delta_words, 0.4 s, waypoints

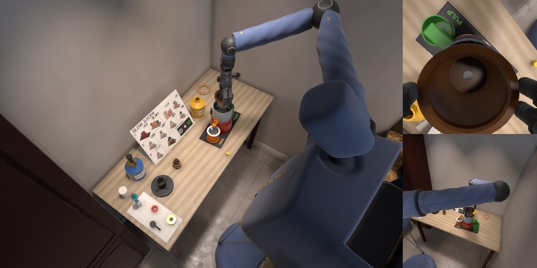R 133 1091 1019, 0 100 -1, 19 -1 -98, 110, tips 0 -70 177, 15 64 178, -15 63 178. Base. Camera 1418, 0 83 56, 100 0 0

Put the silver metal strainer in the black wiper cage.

R down 31 tipnear 1 close 15t500508501i500494500m500493500 B500500500
